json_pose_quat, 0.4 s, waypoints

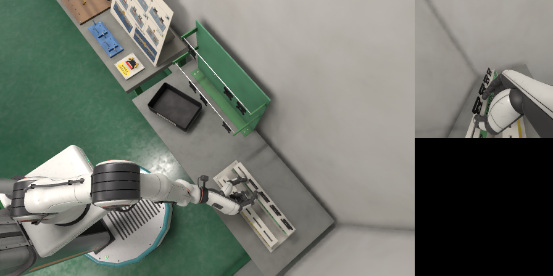R 638 -367 104, 90 -4 -44, -4 -100 0, 29, tips 21 32 177, 22 103 178, 9 62 105, -14 57 94, -31 56 84. Base. Camera 434 -340 1186, 18 22 -96, 79 -61 0
{"arm": {"position": [0.638, -0.367, 0.104], "rotation": [0.012, 0.848, -0.015, 0.529], "gripper": 0.029, "thumb": [0.021, 0.032, 0.177], "index": [0.022, 0.103, 0.178], "middle": [0.009, 0.062, 0.105], "ring": [-0.014, 0.057, 0.094], "little": [-0.031, 0.056, 0.084]}, "base": [0.000, 0.000, 0.000]}

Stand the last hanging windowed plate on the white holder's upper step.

{"arm": {"position": [0.633, -0.319, 0.136], "rotation": [0.011, 0.848, -0.015, 0.530], "gripper": 0.028, "index": [0.022, 0.101, 0.178]}}
